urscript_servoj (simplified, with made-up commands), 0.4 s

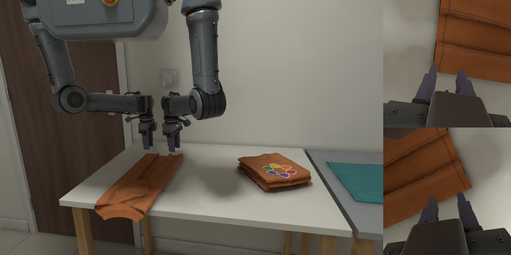R joints -4 7 -37 94 8 -83 -46, 350 -70 75, 9 -2 -100, 96 -26 9, 36. L joints -1 -3 -31 85 30 -84 -89, 375 67 67, 0 0 -100, -100 0 0, 36. Torso joints 616. Base. Camera -704 -383 467, 94 20 -26, 21 -98 -2
right: servoj([-0.0768, 0.1252, -0.6406, 1.6345, 0.1409, -1.4434, -0.7970])
right: rq_move(157)
left: servoj([-0.0256, -0.0477, -0.5361, 1.4775, 0.5226, -1.4624, -1.5562])
left: rq_move(157)
set_torso([0.616])
set_base([0.000, 0.000, 0.0000])

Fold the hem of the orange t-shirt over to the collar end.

right: servoj([-0.0505, 0.0291, -0.5776, 1.5512, 0.3722, -1.4529, -1.2433])
left: servoj([-0.0257, -0.0477, -0.5363, 1.4783, 0.5227, -1.4635, -1.5562])
